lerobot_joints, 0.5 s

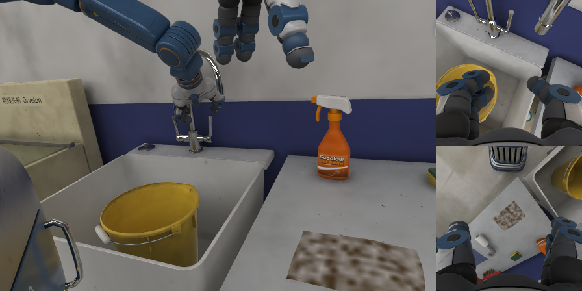R joints -31 40 -3 97 -19 54 -48, 446 35 1228, 0 0 -100, 0 100 0, 115, tips 0 -72 116, 15 70 117, -15 70 117. L joints 61 58 49 105 54 -69 38, 498 465 1070, 30 57 -77, 94 -33 12, 52, tips 0 38 116, 15 -37 118, -15 -36 118. Torso joints 405. Camera 275 -274 1243, 32 89 -34, 92 -37 -11
{"right_j1.pos": -31.4, "right_j2.pos": 40.3, "right_j3.pos": -2.8, "right_j4.pos": 97.1, "right_j5.pos": -19.4, "right_j6.pos": 54.3, "right_j7.pos": -47.9, "right_grip.pos": 100, "right_thumb_x.pos": 0.0, "right_thumb_y.pos": -71.6, "right_thumb_z.pos": 115.8, "right_index_x.pos": 15.3, "right_index_y.pos": 70.4, "right_index_z.pos": 117.4, "right_middle_x.pos": -15.3, "right_middle_y.pos": 70.4, "right_middle_z.pos": 117.4, "left_j1.pos": 60.8, "left_j2.pos": 58.4, "left_j3.pos": 49.3, "left_j4.pos": 104.8, "left_j5.pos": 54.1, "left_j6.pos": -69.5, "left_j7.pos": 37.5, "left_grip.pos": 45, "left_thumb_x.pos": 0.0, "left_thumb_y.pos": 38.0, "left_thumb_z.pos": 116.1, "left_index_x.pos": 15.4, "left_index_y.pos": -36.9, "left_index_z.pos": 117.8, "left_middle_x.pos": -15.0, "left_middle_y.pos": -36.3, "left_middle_z.pos": 117.6, "t1.pos": 404.9}

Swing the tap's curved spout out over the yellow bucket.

{"right_j1.pos": -31.4, "right_j2.pos": 40.2, "right_j3.pos": -2.7, "right_j4.pos": 97.1, "right_j5.pos": -19.4, "right_j6.pos": 54.5, "right_j7.pos": -47.9, "right_grip.pos": 100, "right_thumb_x.pos": 0.0, "right_thumb_y.pos": -71.6, "right_thumb_z.pos": 115.8, "right_index_x.pos": 15.3, "right_index_y.pos": 70.4, "right_index_z.pos": 117.4, "right_middle_x.pos": -15.3, "right_middle_y.pos": 70.4, "right_middle_z.pos": 117.4, "left_j1.pos": 45.7, "left_j2.pos": 62.9, "left_j3.pos": 46.1, "left_j4.pos": 83.4, "left_j5.pos": 56.2, "left_j6.pos": -80.1, "left_j7.pos": 28.0, "left_grip.pos": 45, "left_thumb_x.pos": 0.0, "left_thumb_y.pos": 38.1, "left_thumb_z.pos": 116.1, "left_index_x.pos": 15.4, "left_index_y.pos": -36.9, "left_index_z.pos": 117.7, "left_middle_x.pos": -15.0, "left_middle_y.pos": -36.2, "left_middle_z.pos": 118.1, "t1.pos": 403.9}
